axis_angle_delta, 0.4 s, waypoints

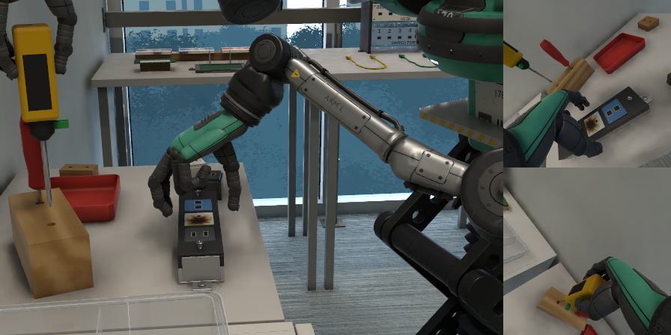R 663 -8 270, 0 0 -100, 99 11 0, 35, tips 18 21 124, 20 72 126, 3 71 125, -13 70 121, -28 67 109. L 466 -42 64, -1 0 -100, -97 25 1, 74, tips 15 -2 125, 24 -91 125, 6 -91 125, -10 -40 66, -21 -39 60. Base. Camera 690 822 394, -31 -90 -30, -94 33 -1

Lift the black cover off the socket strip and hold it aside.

right position: -0.1 0.0 0.1; rotation: -1.00 0.03 -0.09 0.1; gripper: 2.0; thumb: 0.1 3.9 -1.6; index: 0.0 -2.4 -0.7; middle: 0.1 -1.3 -0.4; ring: 0.0 -0.4 -0.1; little: 0.0 0.0 0.0
left position: 0.1 0.0 -2.3; rotation: -0.12 -0.20 0.97 0.2; thumb: 0.0 0.0 0.0; index: 0.0 0.0 0.0; middle: 0.0 0.0 0.0; ring: 0.0 0.0 -0.1; little: 0.1 0.0 0.0
base: 0.0 0.0 0.0
